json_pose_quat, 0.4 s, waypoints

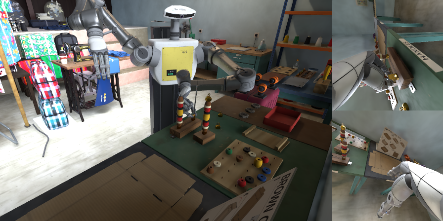R 423 -473 1079, 0 0 -100, 100 0 0, 104, tips 9 -10 133, 25 112 135, 7 113 135, -11 113 131. L 528 -87 861, 73 36 -59, -46 89 -3, 4, tips 16 -36 134, 18 -64 135, 7 -48 67, -11 -46 60. Base. Camera 1283 -510 1305, -84 31 -44, 34 94 1
{"right": {"position": [0.423, -0.473, 1.079], "rotation": [0.002, -0.707, -0.707, 0.000], "gripper": 0.104, "thumb": [0.009, -0.010, 0.133], "index": [0.025, 0.112, 0.135], "middle": [0.007, 0.113, 0.135], "ring": [-0.011, 0.113, 0.131]}, "left": {"position": [0.528, -0.087, 0.861], "rotation": [0.443, -0.218, 0.864, 0.094], "gripper": 0.004, "thumb": [0.016, -0.036, 0.134], "index": [0.018, -0.064, 0.135], "middle": [0.007, -0.048, 0.067], "ring": [-0.011, -0.046, 0.060]}, "base": [0.000, 0.000, 0.000]}

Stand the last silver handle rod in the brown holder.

{"right": {"position": [0.424, -0.472, 1.079], "rotation": [0.001, -0.707, -0.707, 0.000]}, "left": {"position": [0.528, -0.085, 0.846], "rotation": [0.444, -0.219, 0.864, 0.093], "gripper": 0.000, "thumb": [0.020, -0.068, 0.120], "index": [0.022, -0.035, 0.121], "ring": [-0.011, -0.045, 0.061]}}
